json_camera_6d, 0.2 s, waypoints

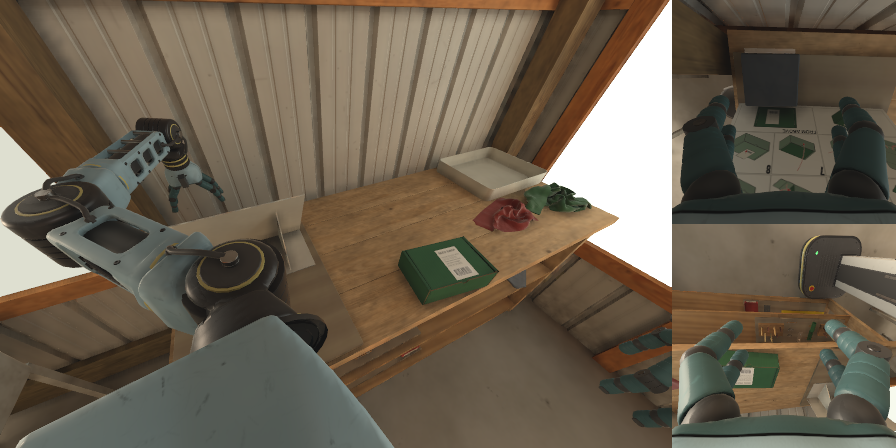R 418 215 310, -19 69 69, -85 24 -47, 85, tips 19 -51 131, 19 51 131, -19 51 131, -19 -51 131. L -429 -78 697, -9 61 79, 90 -29 32, 112, tips 18 66 131, 19 -65 131, -19 -66 131, -19 66 131. Base. Head 60 42. Camera 1484, 0 -74 -67
{"right": {"position": [0.418, 0.215, 0.310], "rotation": [0.490, 0.680, -0.546, -0.851, 0.237, -0.469], "gripper": 0.085, "thumb": [0.019, -0.051, 0.131], "index": [0.019, 0.051, 0.131], "middle": [-0.019, 0.051, 0.131], "ring": [-0.019, -0.051, 0.131]}, "left": {"position": [-0.429, -0.078, 0.697], "rotation": [-0.419, -0.743, 0.522, 0.904, -0.285, 0.319], "gripper": 0.112, "thumb": [0.018, 0.066, 0.131], "index": [0.019, -0.065, 0.131], "middle": [-0.019, -0.066, 0.131], "ring": [-0.019, 0.066, 0.131]}, "base": [0.000, 0.000, 0.000], "head": [1.047, 0.732]}

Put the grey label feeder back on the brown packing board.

{"right": {"position": [0.418, 0.214, 0.310], "rotation": [0.490, 0.680, -0.546, -0.851, 0.237, -0.469], "gripper": 0.085, "thumb": [0.019, -0.051, 0.131], "index": [0.019, 0.051, 0.132], "middle": [-0.019, 0.051, 0.132], "ring": [-0.019, -0.051, 0.131]}, "left": {"position": [-0.425, -0.083, 0.690], "rotation": [-0.419, -0.746, 0.518, 0.904, -0.286, 0.318], "gripper": 0.112, "thumb": [0.018, 0.066, 0.131], "index": [0.019, -0.066, 0.131], "middle": [-0.019, -0.066, 0.132], "ring": [-0.019, 0.066, 0.131]}, "base": [0.000, 0.000, 0.000], "head": [1.046, 0.732]}
